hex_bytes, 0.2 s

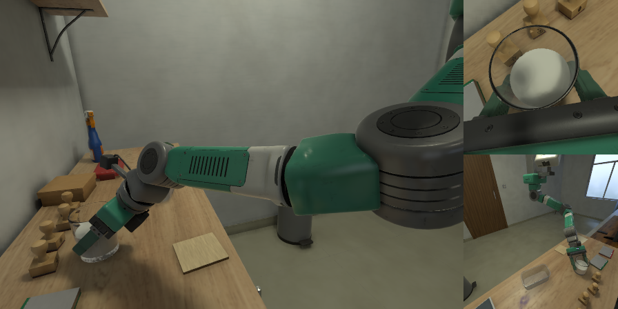R -282 290 428, -74 67 11, 15 0 99, 75. Base. Camera 334, -1 29 96, 100 3 0

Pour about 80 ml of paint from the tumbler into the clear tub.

8B3818751800800800680800800800
